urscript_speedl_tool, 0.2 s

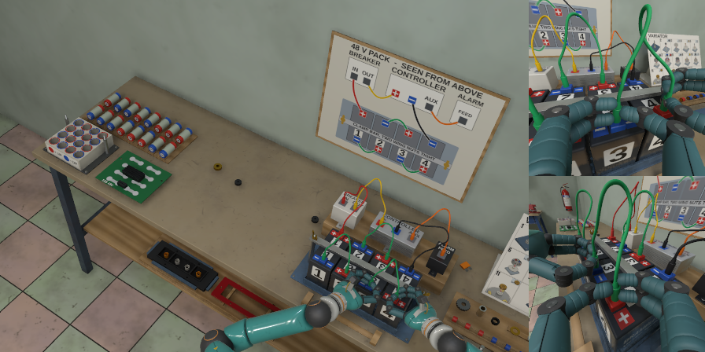R 460 1447 906, -44 29 85, 87 -9 48, 3, tips 0 -12 129, 12 8 131, -12 8 131. L 396 1448 945, 75 22 62, 63 1 -77, 4, tips 0 11 130, 12 -8 130, -12 -11 132. Base. Camera 1603, 4 73 68, 100 -5 0

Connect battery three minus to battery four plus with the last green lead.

speedl(in_tool([0.000, 0.000, 0.000, 0.00, 0.00, 0.00]), a=5) # right
rq_move(216) # right
set_thumb([0.000, -0.096, 0.040]) # right
set_index([0.000, 0.091, 0.026]) # right
set_middle([0.000, 0.095, 0.025]) # right
speedl(in_tool([0.002, 0.002, -0.003, 0.00, 0.00, 0.00]), a=5) # left
rq_move(217) # left
set_thumb([0.000, 0.101, 0.040]) # left
set_index([0.000, -0.085, 0.025]) # left
set_middle([0.000, -0.090, 0.030]) # left
set_base([0.000, 0.000, 0.00])
